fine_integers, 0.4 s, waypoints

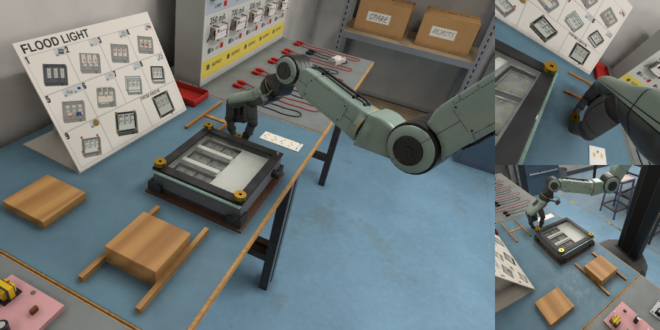R 736 -122 16, 0 0 -100, 100 -9 0, 9, tips 20 37 149, 22 75 151, 8 55 76, -14 51 67. Base. Camera 219 690 576, 42 -71 -57, -81 -58 13
73617,-12176,1566,-23188,-21133,35,900,1952,3665,14898,2168,7499,15075,807,5451,7598,-1380,5135,6685,0,0,0

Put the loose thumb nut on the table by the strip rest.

73571,-12083,1299,-23251,-21122,-33,0,2252,5265,14398,2335,5984,14600,806,5408,7620,-1378,5138,6679,18,0,-4
